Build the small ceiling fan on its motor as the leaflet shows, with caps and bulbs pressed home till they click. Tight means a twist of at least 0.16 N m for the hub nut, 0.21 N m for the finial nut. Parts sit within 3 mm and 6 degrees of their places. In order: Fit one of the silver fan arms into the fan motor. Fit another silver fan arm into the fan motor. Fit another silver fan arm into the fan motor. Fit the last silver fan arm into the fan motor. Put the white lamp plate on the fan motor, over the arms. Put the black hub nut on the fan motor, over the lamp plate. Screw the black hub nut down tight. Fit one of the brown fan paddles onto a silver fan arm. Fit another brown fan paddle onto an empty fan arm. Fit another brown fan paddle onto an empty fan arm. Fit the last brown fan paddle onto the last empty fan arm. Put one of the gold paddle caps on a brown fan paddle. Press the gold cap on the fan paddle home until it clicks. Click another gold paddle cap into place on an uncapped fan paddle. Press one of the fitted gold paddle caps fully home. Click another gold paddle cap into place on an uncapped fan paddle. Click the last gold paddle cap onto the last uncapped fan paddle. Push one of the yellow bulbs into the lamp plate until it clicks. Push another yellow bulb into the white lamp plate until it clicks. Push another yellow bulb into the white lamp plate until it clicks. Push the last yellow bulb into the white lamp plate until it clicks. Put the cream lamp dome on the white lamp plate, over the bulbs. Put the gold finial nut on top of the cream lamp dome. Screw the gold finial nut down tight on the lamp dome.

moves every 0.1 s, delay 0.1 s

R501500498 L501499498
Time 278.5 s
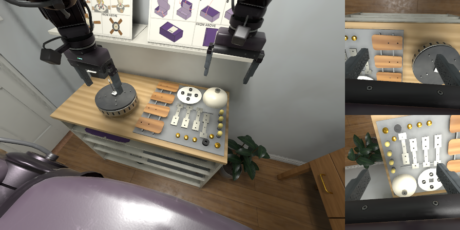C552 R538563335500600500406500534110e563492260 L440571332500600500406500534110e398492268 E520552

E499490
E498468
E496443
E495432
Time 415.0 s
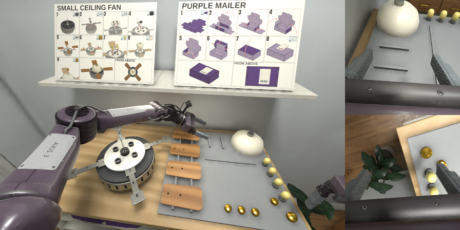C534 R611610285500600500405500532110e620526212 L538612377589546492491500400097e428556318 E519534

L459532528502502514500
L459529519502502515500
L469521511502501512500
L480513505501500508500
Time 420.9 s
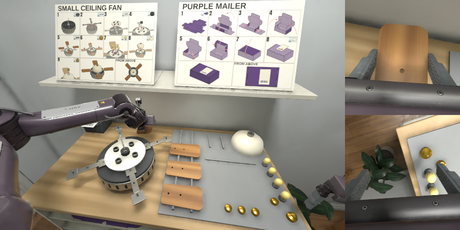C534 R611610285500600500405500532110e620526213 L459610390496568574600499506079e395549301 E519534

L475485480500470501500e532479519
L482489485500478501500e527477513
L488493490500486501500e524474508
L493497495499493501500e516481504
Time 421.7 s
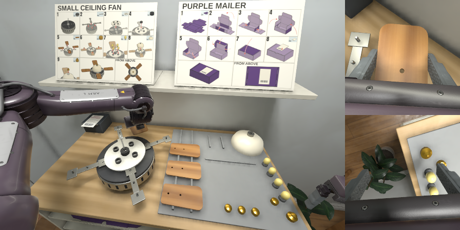C534 R611610285500600500405500532110e620526213 L448604382466568565588500547079e408535308 E519534

hold
hold
L500500499
hold
L500499500
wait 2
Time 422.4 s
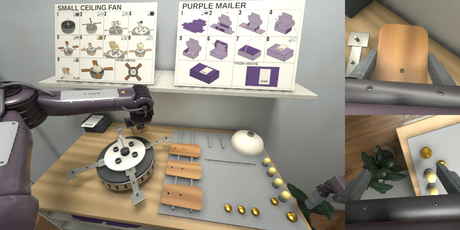C534 R611610285500600500405500532110e620526213 L448604382466568565589500547079e408535308 E519534

L494499499
L486499500e493497495
L477500502501500500500e488495491
L470500503e481499487
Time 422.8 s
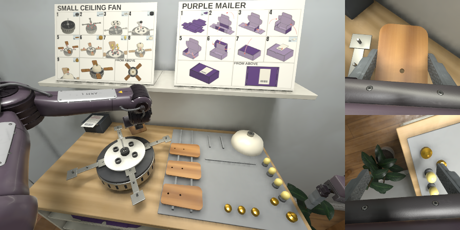C534 R611610285500600500405500532110e620526213 L446604382466568565588500547079e406535306 E519534

L466500503e476507485
L467501503e476512485
L470501502e479513486
L473501502
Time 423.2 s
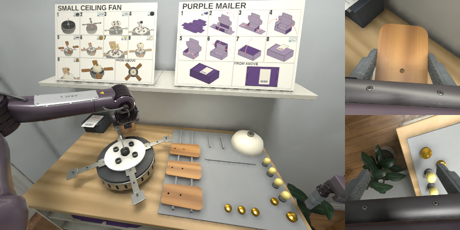C534 R611610285500600500405500532110e620526213 L432604384466567566589500546079e396537300 E519534

L479502502
L485502501
L491504500
L497506499
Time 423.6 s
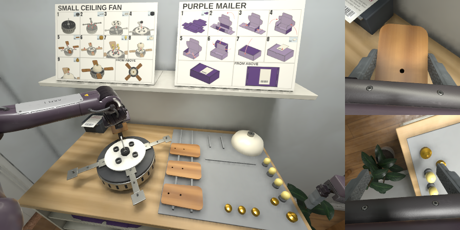C534 R611610285500600500405500532110e620526213 L423606385466567566589500546079e390541294 E519534

hold
hold
L500499499
hold
hold
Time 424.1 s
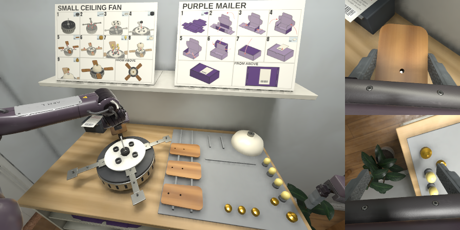C534 R611610285500600500405500532110e620526213 L422607385466567566589500546079e389542294 E519534

L500500499
L500501499
L499504499
L499508499
L500509498
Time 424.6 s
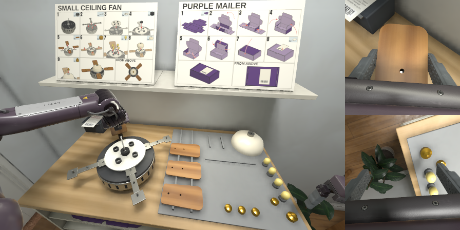C534 R611610285500600500405500532110e620526213 L422608385466567566589500546079e389542294 E519534

L500509499
hold
L499500499
hold
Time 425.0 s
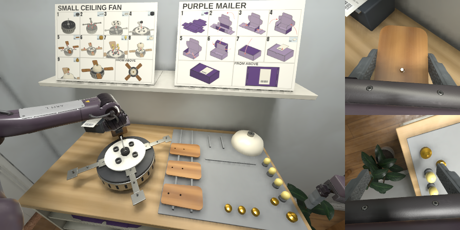C534 R611610285500600500405500532110e620526213 L422612385466567566589500547079e389543295 E519534

hold
L500494499
L500488499
L502486500500501500500
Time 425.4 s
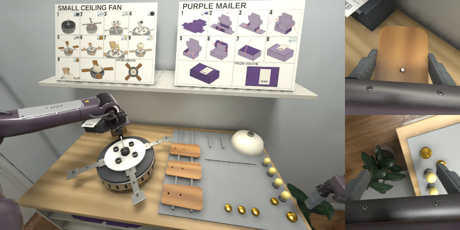C534 R611610285500600500405500532110e620526213 L421611385466567566589500546079e389543294 E519534

L505488502500503501500
L510492505501506501500
L515497508501508500500
L516500509501509500500
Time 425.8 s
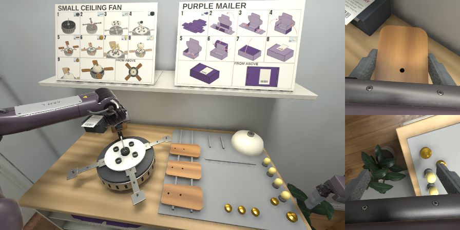C534 R611610285500600500405500532110e620526213 L424606387468567568591500542079e389542294 E519534

L518500509501509500500
L524500510502512500500
L532500511502515500500
L545500506501518500500
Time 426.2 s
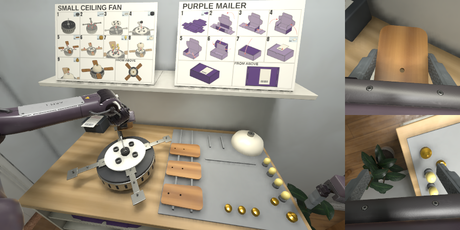C534 R611610285500600500405500532110e620526213 L433607392479565573596500528079e390543295 E519534

L558500499501520500500
L565499492501520500500
L566499486500519500500
L564498482499518500500
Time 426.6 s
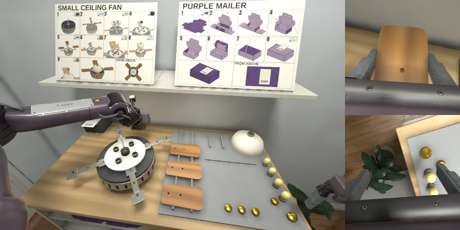C534 R611610285500600500405500532110e620526213 L457607392500564577600500499079e394542299 E519534

L563499479499517500500e522492515
L562498477499516500500
L561498475499517500500
L559499470498521500500
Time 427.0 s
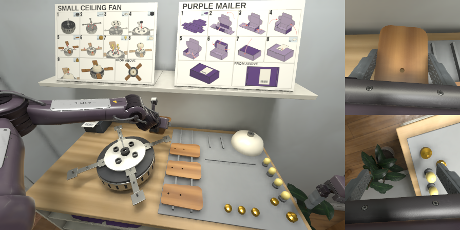C534 R611610285500600500405500532110e620526213 L485607384520565573596500473079e404539306 E519534

L557499465497525501500e516495508
L549498459497529502500e508494503
L539498454496532502500e502497500
L523499451496534503500
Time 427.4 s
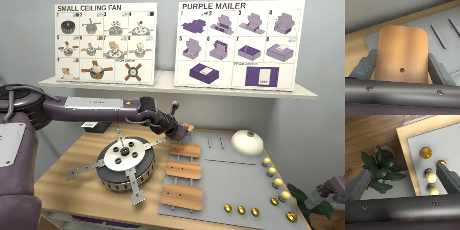C534 R611610285500600500405500532110e620526213 L510607369543569558580501440079e410537309 E519534

L508498451496535505500
L494500451496535506500
L483504453496533508500
L470508461497527509500e484497488
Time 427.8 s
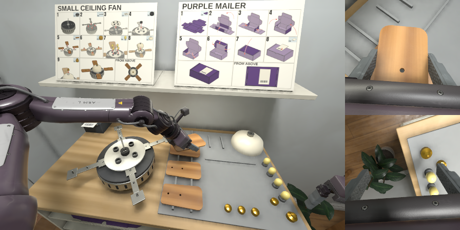C534 R611610285500600500405500532110e620526213 L516607348560575526539501408079e404537306 E519534

L461511470498519509500e483498486
L467509483498511506500
L477506493499504504500
L488503498
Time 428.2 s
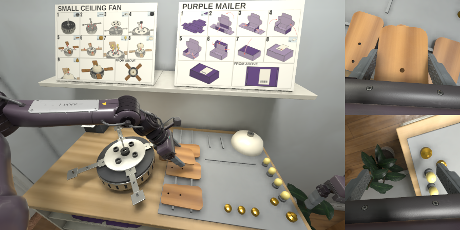C534 R611610285500600500405500532110e620526213 L503611335556582505509500400079e397537300 E519534

L496501499500500501500
hold
hold
hold
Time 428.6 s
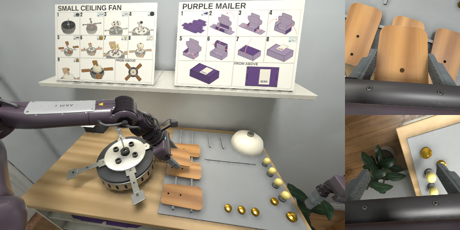C534 R611610285500600500405500532110e620526213 L501612334554584504508500400079e396537299 E519534

hold
L498499499
hold
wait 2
L499499500 B500500495
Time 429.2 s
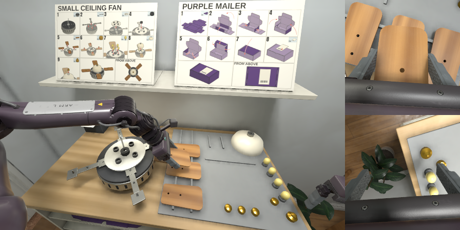C534 R611610285500600500405500532110e620526213 L500612334555584504508500400079e395537299 E519534

B500501481
B499502463
B499502450
B499502447
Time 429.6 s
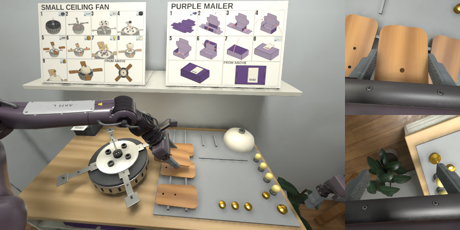C534 R611610285500600500405500532110e620526215 L500612334555584504508500400079e394537297 E519534

B499502453
B499502468
B500501486
hold
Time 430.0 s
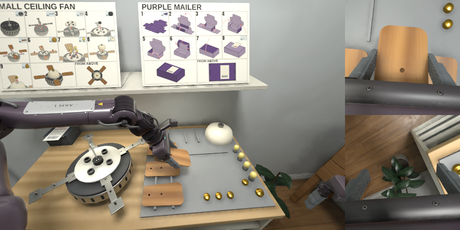C534 R611611285500600500405500532110e619526214 L500612334554584504508500400079e395537299 E519534

hold
hold
hold
L500499498
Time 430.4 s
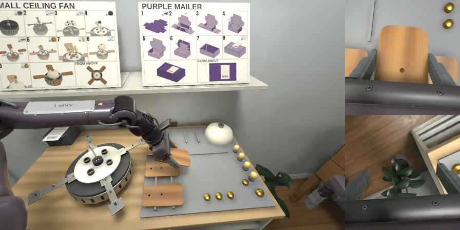C534 R611610285500600500405500532110e620526213 L500612334555584504508500400079e396537299 E519534

hold
hold
L502500506500500497500
L507502515501500492500
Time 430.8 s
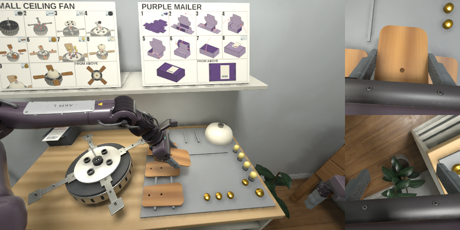C534 R611610285500600500405500532110e620526213 L500612334555583504508500400079e395537299 E519534

L513504528501500485500
L518505540502499480500
L522506550502498479500
L524508556502497481500
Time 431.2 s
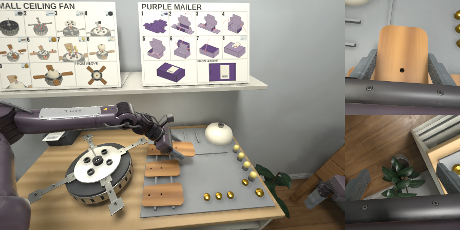C534 R611610285500600500405500532110e620526213 L507614349573568506509500400079e396543301 E519534

L522509558502497484500e529519523
L516508557502498486500e532519522
L498506551502503490500
L479506544501508495500
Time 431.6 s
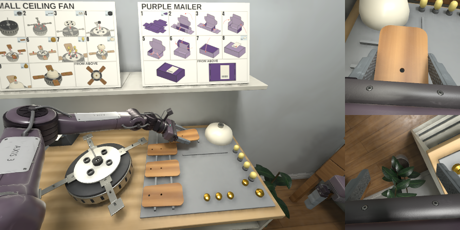C534 R611611285500600500405500532110e620526213 L515619374586550509511499401079e407552310 E519534

L460510535501508500500
L450516526500504504500
L449519518500499506500
L456519512500496506500
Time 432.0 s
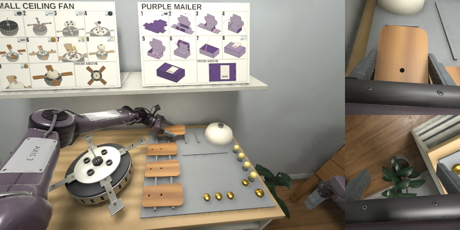C534 R611611285500600500405500532110e620526212 L497624389586551501502500400079e414557313 E519534

L468515507500496505500
L480509504500497504500
L491504501500498502500
hold
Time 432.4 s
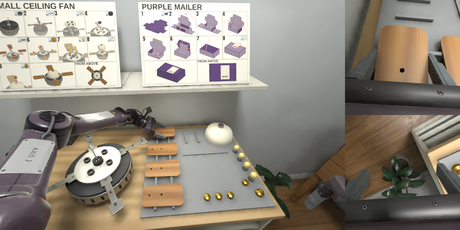C534 R611611285500600500405500532110e620526212 L485630392582557506507500400079e412557313 E519534

hold
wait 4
L501498498
hold
hold
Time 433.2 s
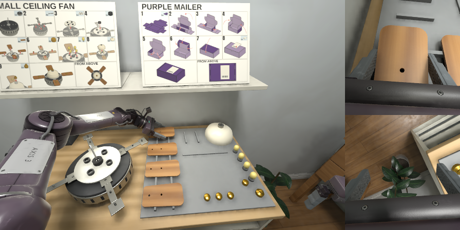C534 R611611285500600500405500532110e620526212 L485630392582557506507500400079e412557312 E519534

hold
L499502499
L499506499
L500508499
L500507499
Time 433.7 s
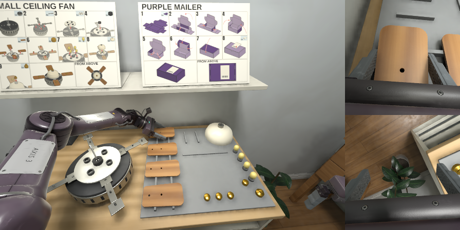C534 R611611285500600500405500532110e620526213 L485632392582557506507500400079e412558313 E519534

L500504498
L499501498
hold
hold
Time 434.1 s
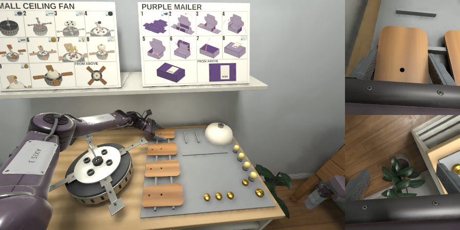C534 R611611285500600500405500532110e620526212 L485634392582557506507500400079e413560313 E519534

L500499499500500501518
hold
L500499499500500500500
hold
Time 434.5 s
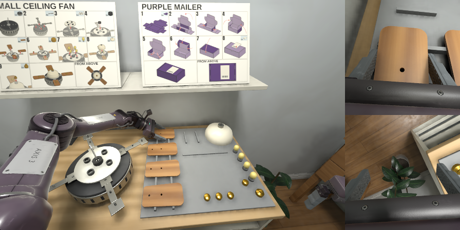C534 R611611285500600500405500532110e620526212 L485634392581558506507500400079e413559313 E519534

hold
hold
L500498499
L500493498
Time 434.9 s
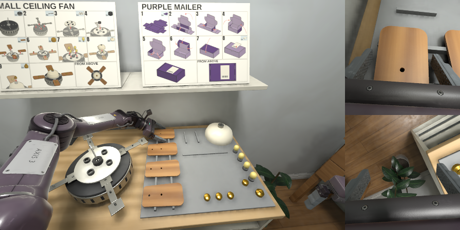C534 R611611285500600500405500532110e620526213 L485634392582557506507500400097e413559313 E519534

L500488498
L500484498
L502482498
L506484495500499499500
